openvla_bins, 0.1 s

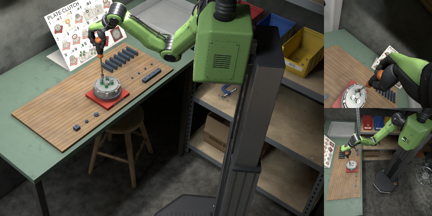R -274 -275 1939, -2 69 72, -79 -46 41, 23, tips 15 27 124, 24 65 125, 5 66 126, -10 43 55. Base. Camera 2317, 4 -73 -69

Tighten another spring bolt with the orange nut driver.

126 129 128 130 125 124 20 128 128 128 128 128 128 128 128 128 128 128 128 128 128 128
